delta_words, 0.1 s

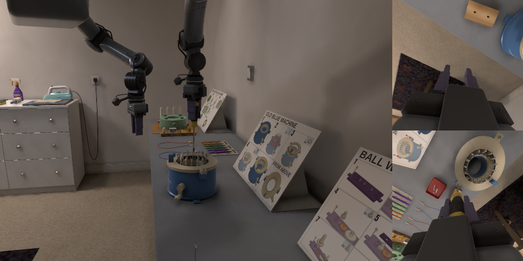R -6 206 1123, 0 100 0, -49 0 -87, 30. L -245 284 1184, 0 100 0, 50 0 -87, 36. Base. Camera 473, 0 23 97, 100 -1 0

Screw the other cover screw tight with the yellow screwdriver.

R left 1 down 3 near 2 cw 27 close 30 L right 0
